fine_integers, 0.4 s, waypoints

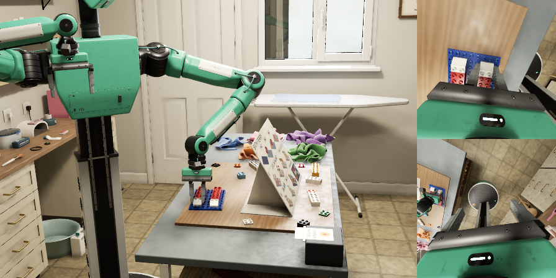R 404 -131 1347, 0 0 -100, 0 -100 0, 110. L 375 291 884, 16 -9 -98, -50 -87 0, 31. Base. Camera 1979 -308 1604, -89 36 -27, 39 92 -3
40367,-13069,134750,31410,3,-36,11000,37505,29122,88405,29825,-7909,2698,3062,0,0,0

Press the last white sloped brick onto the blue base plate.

40355,-13086,134748,31416,9,-20,11000,37439,29101,87018,29856,-7928,2701,2065,-4,1,-1
